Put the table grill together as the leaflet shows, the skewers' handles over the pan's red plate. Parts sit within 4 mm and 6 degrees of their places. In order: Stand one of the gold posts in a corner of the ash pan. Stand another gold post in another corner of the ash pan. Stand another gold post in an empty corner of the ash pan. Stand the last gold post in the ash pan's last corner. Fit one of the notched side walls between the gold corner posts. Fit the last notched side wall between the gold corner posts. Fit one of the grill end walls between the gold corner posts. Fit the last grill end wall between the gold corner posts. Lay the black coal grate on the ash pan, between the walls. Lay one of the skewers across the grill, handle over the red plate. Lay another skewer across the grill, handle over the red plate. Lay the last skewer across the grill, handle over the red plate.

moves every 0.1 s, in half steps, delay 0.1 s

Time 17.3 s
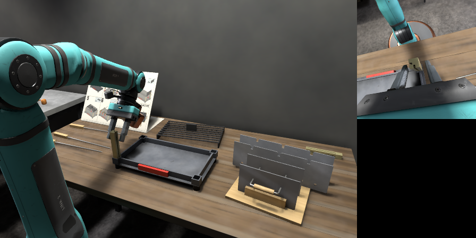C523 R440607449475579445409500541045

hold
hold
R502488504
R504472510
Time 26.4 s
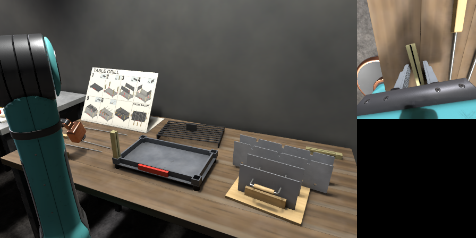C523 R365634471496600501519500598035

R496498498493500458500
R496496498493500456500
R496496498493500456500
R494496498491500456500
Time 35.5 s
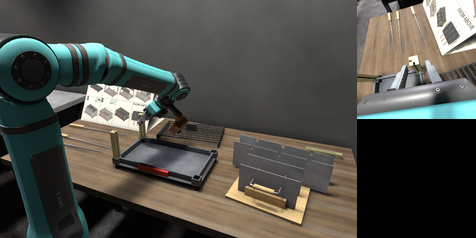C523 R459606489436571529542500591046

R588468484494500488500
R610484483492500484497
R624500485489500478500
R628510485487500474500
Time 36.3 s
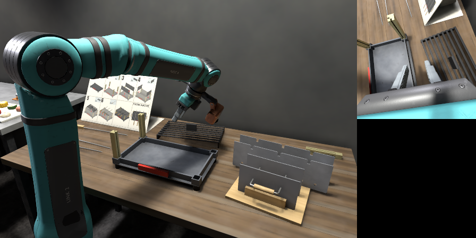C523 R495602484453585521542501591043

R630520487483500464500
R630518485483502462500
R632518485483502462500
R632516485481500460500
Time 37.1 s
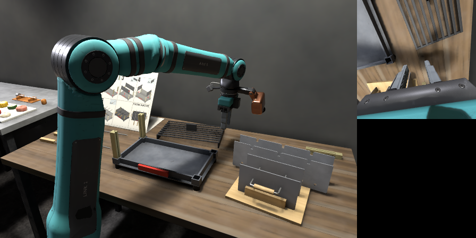C523 R548609478499600499544501590043

R632512487481500458500
R630512487481500460500
R630510487483500462500
R630512487483500464500
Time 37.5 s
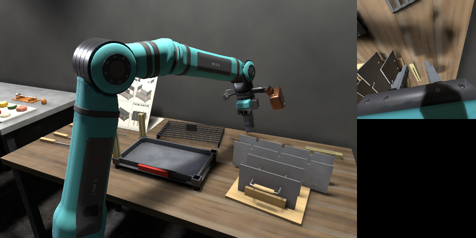C523 R573611475523596487544501590043

R630510487485500464500
R628510487485500466500
R628508487485500466500
R628510489485500468500
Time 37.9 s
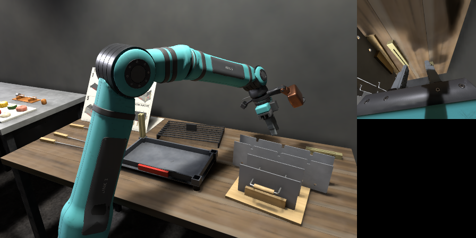C523 R598614473543587478545501589043

R626512489487500472500
R620512491489500476500
R606512489491500480500
R588512492494500484500
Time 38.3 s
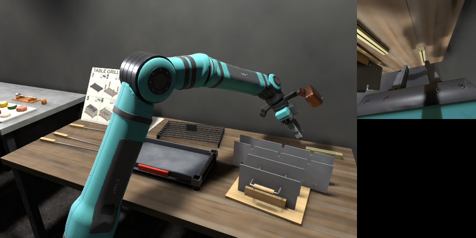C523 R621616470557576470545501589043

R556516497496500488500
R526516499
R506510500
hold
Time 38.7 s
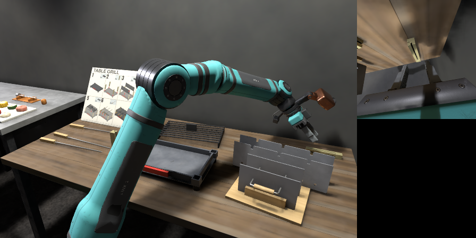C523 R634620469563571468546500589043

hold
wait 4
R496496502
hold
hold
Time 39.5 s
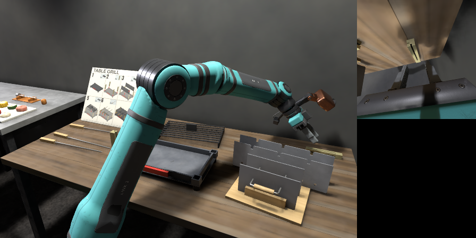C523 R634620469563571468546500589043

hold
R504508496
R508522492
R510542492
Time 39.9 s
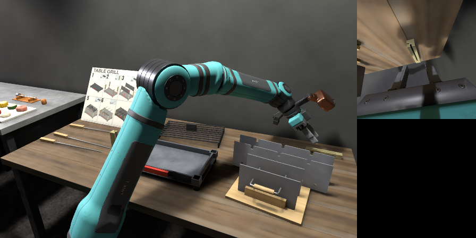C523 R635621469563571468545500589043

R506552494
R500548498
R498536500
R498520500500498500500
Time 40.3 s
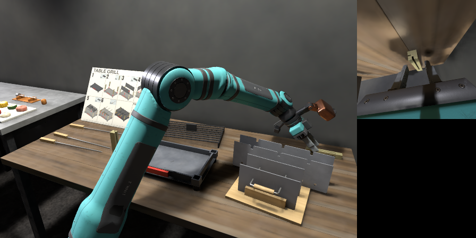C523 R636631468563571468546500589043

R498512500
hold
hold
R496496500500500500460
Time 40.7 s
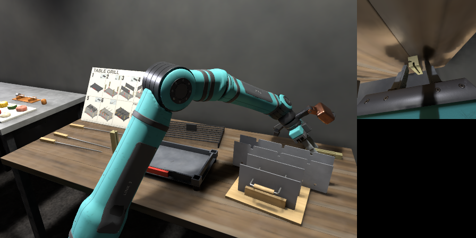C523 R636633468563571468545500589043

R496496500500500500460
R498496500500500500466
hold
hold
hold
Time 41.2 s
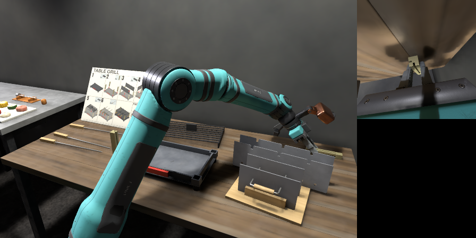C523 R636633468563571468545500589020

R496484500
R496466500
R496434500506506502500
R496408500512510504500
R496386500522516505500
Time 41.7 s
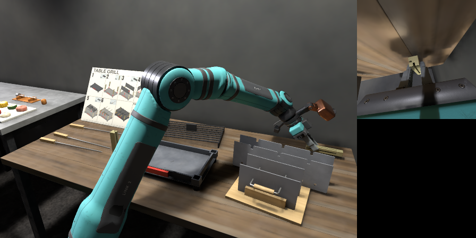C523 R636628468562572468546500589020

R494378502526520507500
R490378502530522509500
R482386502532524511500
R470398499534524511500
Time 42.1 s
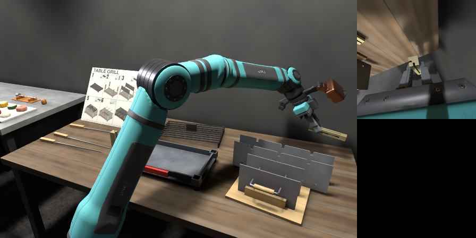C523 R635609469556578472555490583020

R456408497534524511500
R440422496532524511500
R428434494532524511500
R420452492532526511500
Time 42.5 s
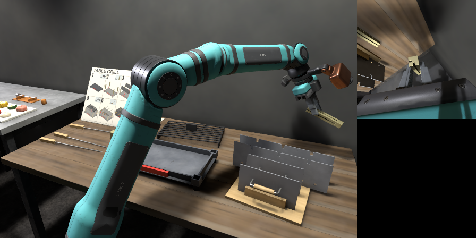C523 R628590468545588484570476567020

R414464490532526511500
R412478490532524513500
R412486490534524513500
R412492490534524513500
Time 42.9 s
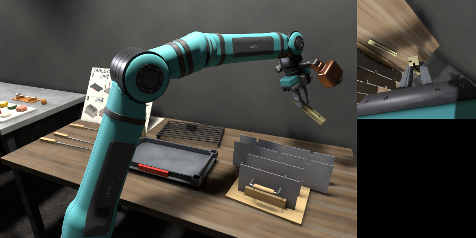C523 R612583467537593497582469549020

R412494490532524511500
R412494490532524511500
R412496492532524511500
R412496492534524513500
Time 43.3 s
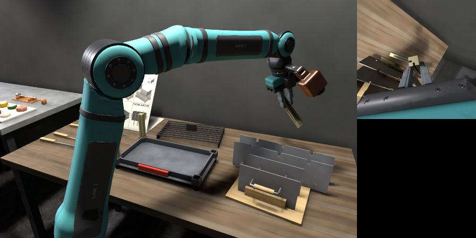C523 R596582465530594513590467528020

R412496492534524513500
R410494490532524513500
R410494488532524511500
R408494488532524511500
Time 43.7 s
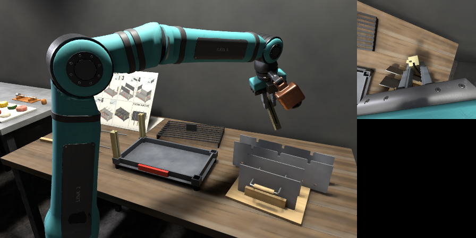C523 R580582464526592530596471505020

R406494488532524511500
R402494488532524511500
R398498489534524511500
R392504487534524513500
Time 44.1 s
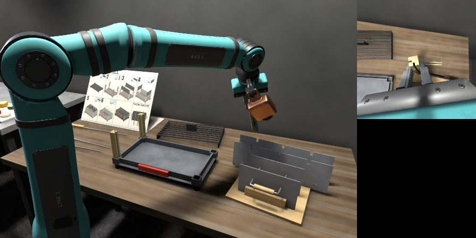C523 R562582462526586545596479484020

R390514485532522513500
R404540486530522511500
R426564490526520509500
R458572493520514507500
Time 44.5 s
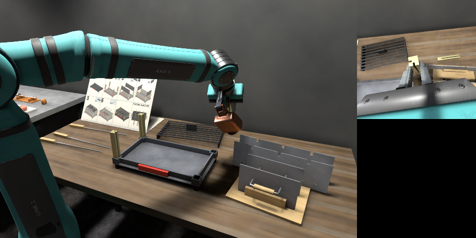C523 R543585460528576559594492466020

R482562496512508506500
R498536498506504504500
R500514498
hold
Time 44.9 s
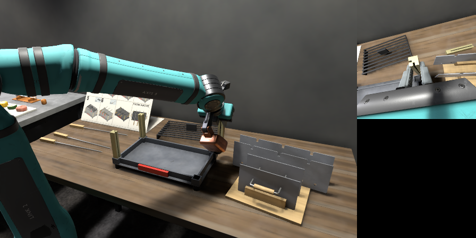C523 R538597459529571564591500459020

R498496498
hold
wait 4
R492498496
R484500494
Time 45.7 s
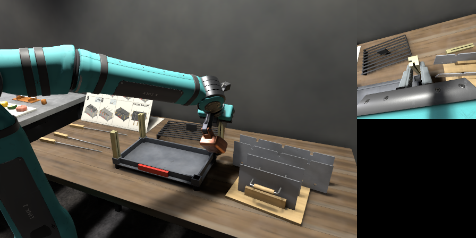C523 R538597459529571564591500458020

R472502489
R464504485
R468510487
R478516491
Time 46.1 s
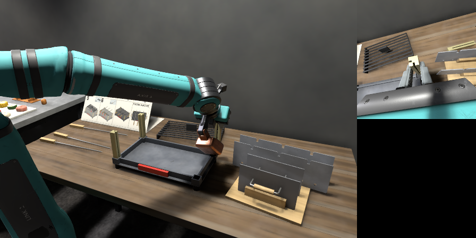C523 R533598457529571564591500458020

R490516496
R496512498
R498506498
R500504498
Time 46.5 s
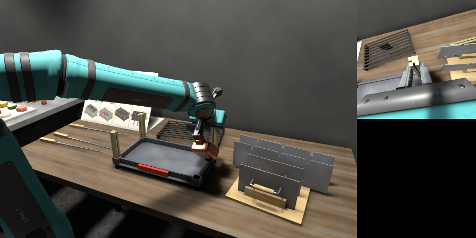C523 R531601456529571564591500458020

R498502498
R498502500
hold
hold
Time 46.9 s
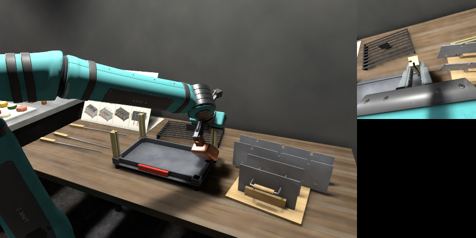C523 R531602456529571564591500458020

hold
hold
hold
R500500498
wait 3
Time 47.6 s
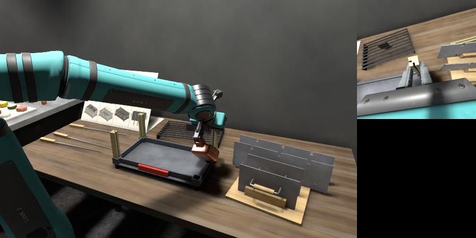C523 R531603456529571564591500458020

R498500498
R498506498
R498514498
R498518498
R498518498
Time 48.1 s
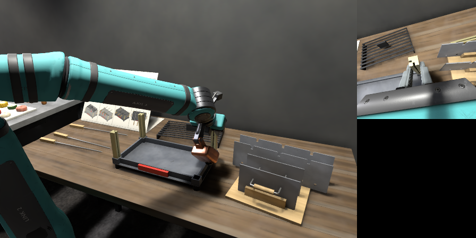C523 R531605456529571564591500458020

R498512500500500500526
hold
R498500498
hold
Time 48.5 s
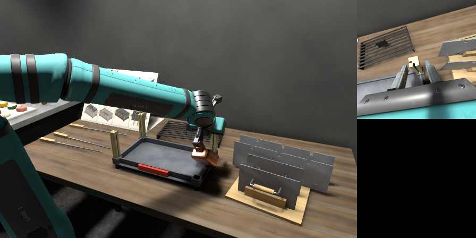C523 R531607456529571564591500458046

hold
R500498500
hold
hold
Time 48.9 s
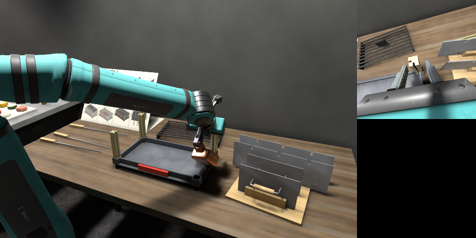C523 R531607456529571564591500458046

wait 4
R496492496
R496484492
R492468484
R489454476
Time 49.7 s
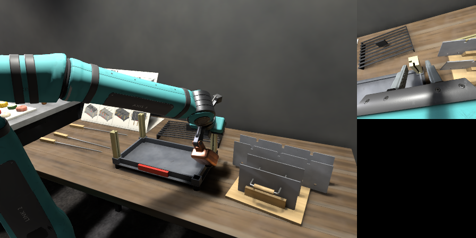C523 R531607456529571564591500458046

R487436474
R487426476
R492432484
R496448492
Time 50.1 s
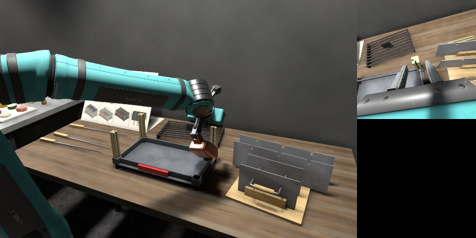C523 R529596452529571564591500458046

R500472498
R500488500
hold
hold
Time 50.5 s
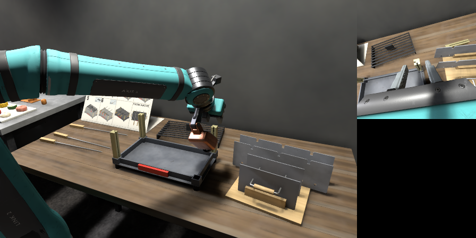C523 R529589451529571564591500458046

B497499500
B488496500
B475492500
B462489499
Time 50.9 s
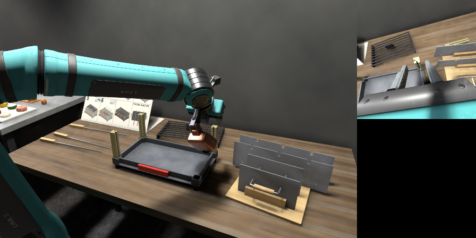C523 R527590448529571564591500458046

B452486499
B445483499
B441481499
B440481499
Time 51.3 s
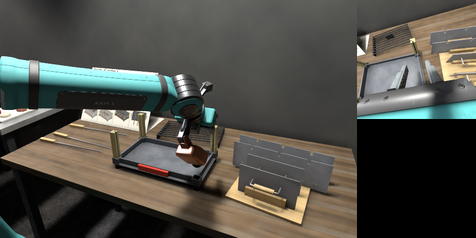C523 R518589427529571564591500458046

B443482499
B448484499
B457487500
B468491500
